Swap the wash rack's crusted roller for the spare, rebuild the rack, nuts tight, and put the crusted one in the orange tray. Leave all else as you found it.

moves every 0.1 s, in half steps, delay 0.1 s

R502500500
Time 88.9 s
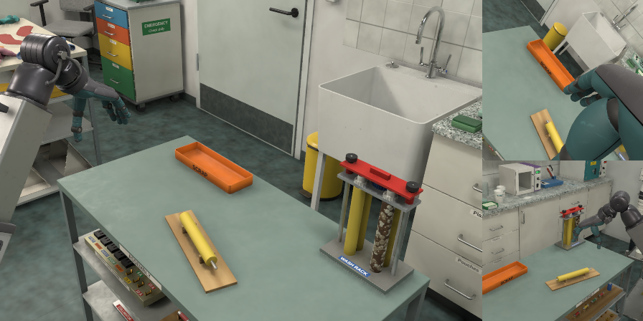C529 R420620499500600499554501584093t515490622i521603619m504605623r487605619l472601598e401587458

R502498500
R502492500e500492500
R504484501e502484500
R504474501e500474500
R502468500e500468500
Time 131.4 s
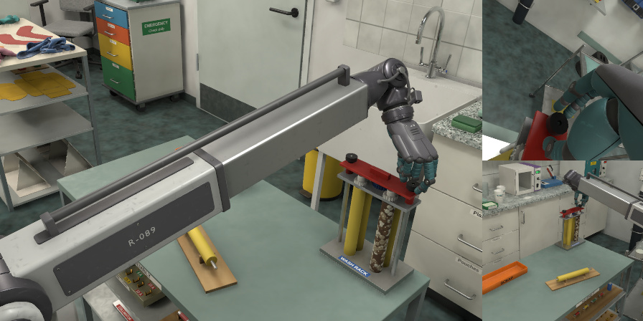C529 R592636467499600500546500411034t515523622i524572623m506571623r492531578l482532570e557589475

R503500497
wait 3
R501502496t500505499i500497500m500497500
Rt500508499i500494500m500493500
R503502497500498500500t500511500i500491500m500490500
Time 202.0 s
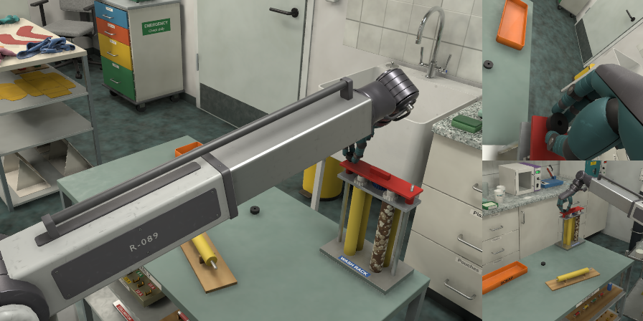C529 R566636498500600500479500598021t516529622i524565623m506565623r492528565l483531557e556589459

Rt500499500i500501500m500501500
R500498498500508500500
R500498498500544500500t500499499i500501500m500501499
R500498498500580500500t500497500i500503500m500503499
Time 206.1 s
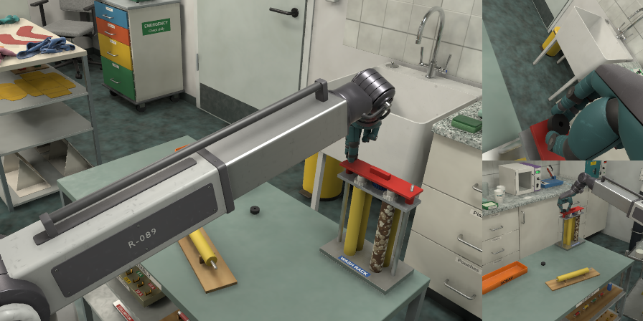C529 R566636499500600500522500598019t515530622i524563623m506565623r492529566l483531557e544590457

R504494499
R502492498
R502492498
hold
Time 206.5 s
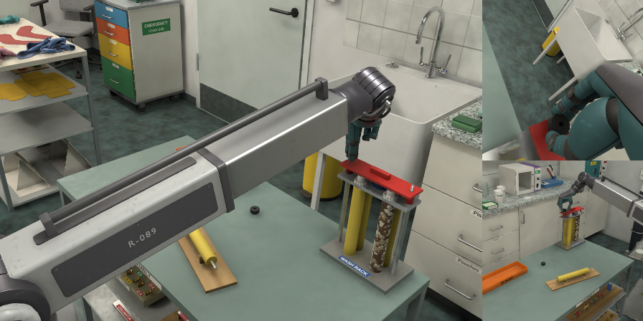C529 R566635499500600500522500598019t515530622i524563623m506565623r492528565l483531557e544589457

R502496498
hold
hold
hold
R502492498
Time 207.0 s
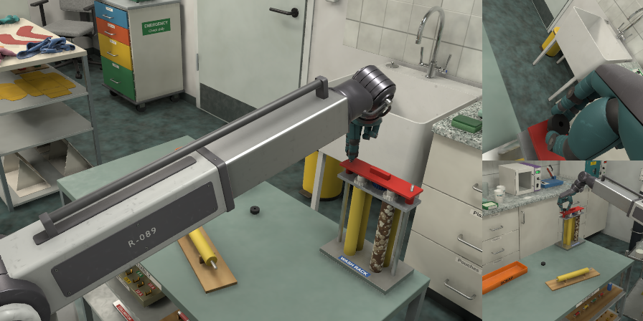C529 R566634499500600500522500598019t515530622i524563623m506565623r492528565l483531557e544588457

R502484500
R492476510
R478480526
R462512541
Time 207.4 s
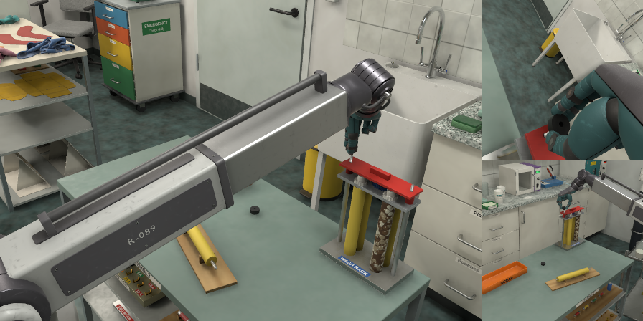C529 R564630502500600500522500598019t515530622i524563623m506565623r492528565l483531557e542585460

R453550553
R450572557
R453576555
R454580551502500498500
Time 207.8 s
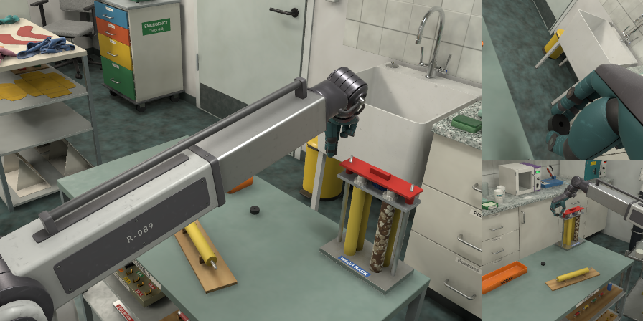C529 R554643514500600499522501598019t515530622i524563623m506565623r492528565l483531557e533596470

R456584550
R457584548
R459582546
R461584545
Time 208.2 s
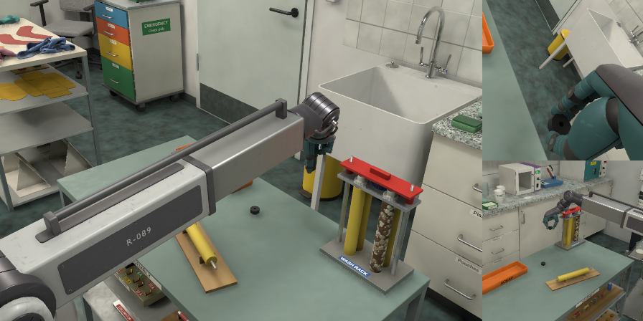C529 R543664526500600500522500598019t515530622i524563623m506565623r492528565l483531557e525612479

R459588546
R461588545
R464588543
R465590539
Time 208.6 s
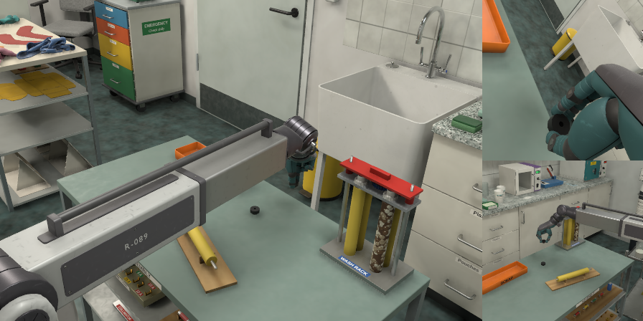C529 R536681535500600500522500598019t515530622i524563623m506565623r492528565l483531557e518629488

R467588536
R478572524
R492550510
R498530502
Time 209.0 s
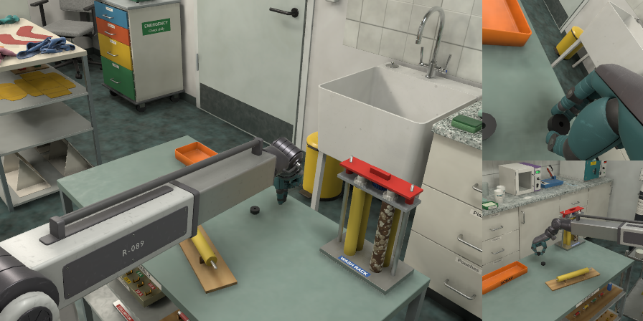C529 R531697540500600500522500598019t515530622i524563623m506565623r492528565l483531557e514642493

R500514500
hold
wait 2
R502500498
R502502498
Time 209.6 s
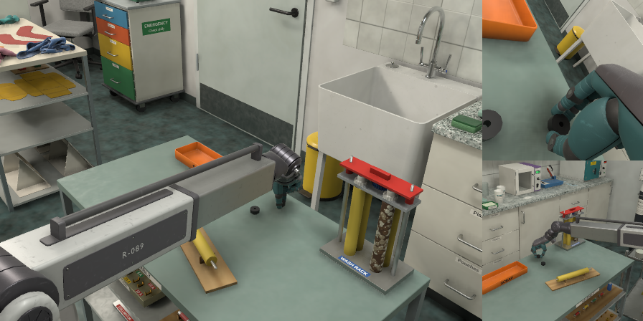C529 R531699541500600500522500598019t515530622i524563623m506565623r492528565l483531557e514644493

R502506498
R500508498
R500510500
R502510500
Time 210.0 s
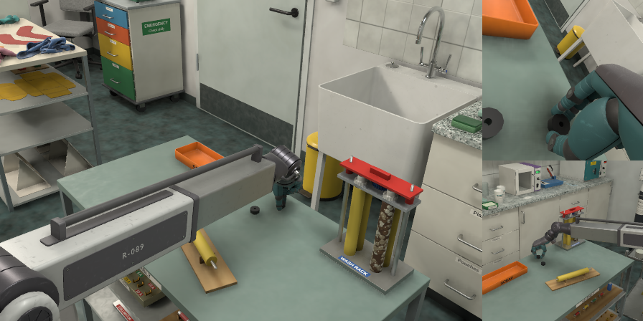C529 R531701541500600500522500598019t515530622i524563623m506565623r492528565l483531557e514646493

R502510498
R502498498
hold
hold
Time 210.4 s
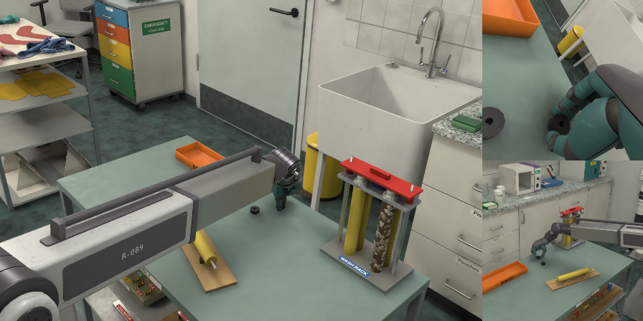C529 R531701541500600500522500598019t515530622i524563623m506565623r492528565l483531557e514646493

hold
Rt501514496m500490496l501500500
hold
Rt501510497i499496499m500493497
Rt500503499i500499500m500498499r500500499l500500501
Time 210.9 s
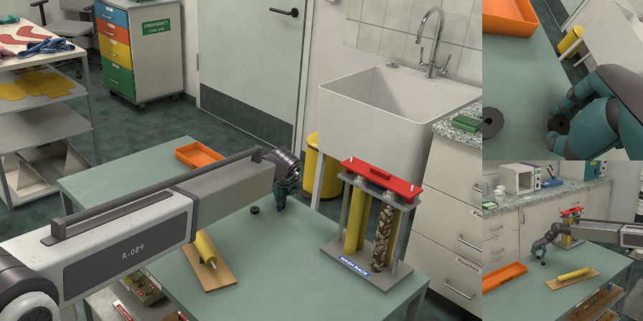C529 R531701541500600500522500598019t515530622i524563623m507565623r492528564l483531556e514646493

Rt500500499i500501500m500501500r500500501
Rr500500501
Rt500499500i500501500m500501500r499500500
Ri500501500m500501500r500500499
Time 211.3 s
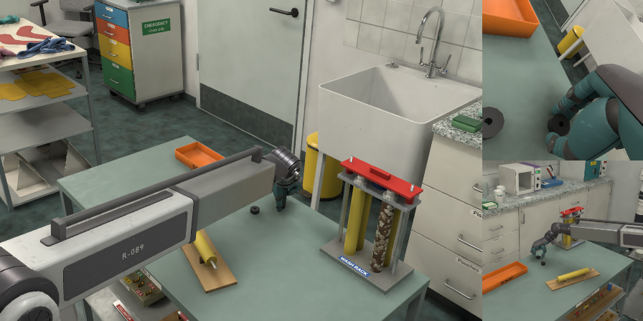C529 R531701541500600500522500598022t515528622i524564623m507567623r492528565l483531557e514646493

R500498498t500497500i500504500m499504500
R500490498t500494500i500508500m499506500r500500503l500500502
R502480498t500493500i500509500m500506500l500500508
R503468497500504500500t500495500r499502509l500500506
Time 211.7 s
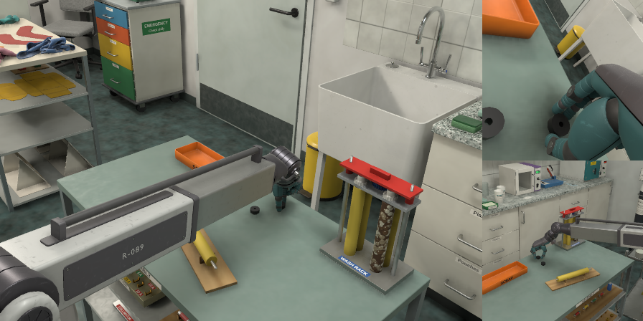C529 R531699541501600500522500598034t514523622i524572623m506572623r492528568l483531559e514644493

R506454493500508502500l500501509
R517434481500516502500r500501505
R529420470500522500500r500501503l500501504
R537412461500522500500r500501503l500501502
